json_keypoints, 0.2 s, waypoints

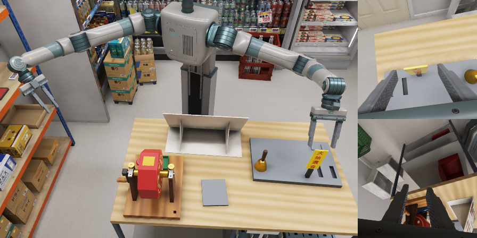R 776 -408 264, 6 57 -82, -98 19 5, 38. L 395 836 259, 44 17 -88, 38 -93 0, 86. Base. Camera 1342 671 1216, -60 -35 -72, -48 88 -3
{"right": {"points": [768.8, -476.1, 362.5, 804.7, -413.2, 262.6, 748.1, -402.4, 265.7]}, "left": {"points": [342.8, 815.6, 364.9, 415.1, 787.5, 259.2, 375.3, 885.5, 258.9]}, "base": [0.0, 0.0, 0.000]}

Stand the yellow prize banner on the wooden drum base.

{"right": {"points": [768.6, -476.4, 362.4, 804.6, -413.3, 262.6, 748.0, -402.5, 265.8]}, "left": {"points": [347.4, 819.0, 350.4, 419.7, 790.9, 244.7, 380.0, 888.9, 244.3]}, "base": [0.0, -0.1, 0.000]}
